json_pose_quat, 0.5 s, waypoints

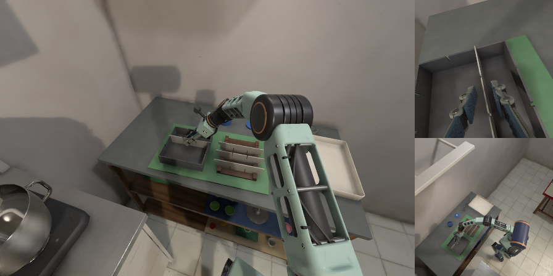R 437 585 61, -21 60 -77, 94 33 0, 31. Base. Head 33 46. Camera -12 180 684, 58 38 -72, 55 -84 0
{"arm": {"position": [0.437, 0.585, 0.061], "rotation": [0.274, -0.545, -0.768, -0.196], "gripper": 0.031}, "base": [0.000, 0.000, 0.000], "head": [0.581, 0.799]}

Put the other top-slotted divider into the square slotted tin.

{"arm": {"position": [0.447, 0.532, 0.121], "rotation": [0.270, -0.549, -0.766, -0.200], "gripper": 0.032}, "head": [0.579, 0.798]}
